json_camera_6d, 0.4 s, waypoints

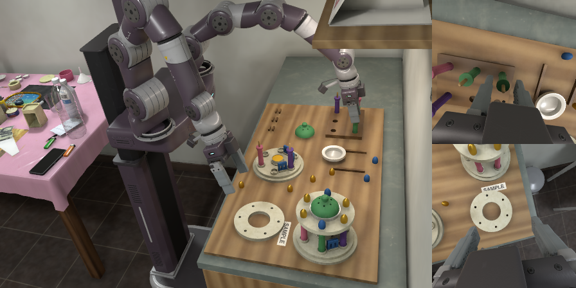R 54 93 1139, 43 85 30, -39 48 -79, 94. L 486 -99 1469, 33 80 49, -31 59 -74, 39. Base. Camera 944, -14 -80 -58
{"right": {"position": [0.054, 0.093, 1.139], "rotation": [0.812, -0.219, -0.540, -0.394, 0.476, -0.786], "gripper": 0.094}, "left": {"position": [0.486, -0.099, 1.469], "rotation": [0.889, -0.093, -0.448, -0.313, 0.589, -0.745], "gripper": 0.039}, "base": [0.000, 0.000, 0.000]}

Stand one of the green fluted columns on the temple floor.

{"right": {"position": [0.054, 0.093, 1.139], "rotation": [0.812, -0.220, -0.540, -0.394, 0.477, -0.786], "gripper": 0.094}, "left": {"position": [0.487, -0.094, 1.473], "rotation": [0.889, -0.093, -0.448, -0.313, 0.590, -0.744], "gripper": 0.017}, "base": [0.000, 0.000, 0.000]}
